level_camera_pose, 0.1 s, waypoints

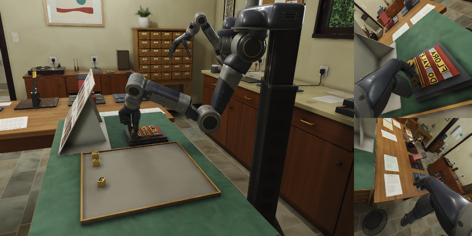R 20 135 1558, 0 100 0, -96 0 29, 96, tips 15 -12 123, 21 106 124, 4 106 125, -13 107 122, -28 104 102. L -173 397 999, 3 100 -6, 45 -7 -89, 20, tips 16 -28 124, 24 -63 125, 6 -64 125, -10 -43 56, -22 -42 51. Base. Camera 446, 1 32 95, 100 -2 0
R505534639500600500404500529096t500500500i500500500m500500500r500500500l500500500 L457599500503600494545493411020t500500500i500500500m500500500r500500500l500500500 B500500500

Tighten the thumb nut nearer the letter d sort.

R505534639500600501404500529096 L456599500504600495554493416024t500502500i500497500m500497500l501500500 B500499500
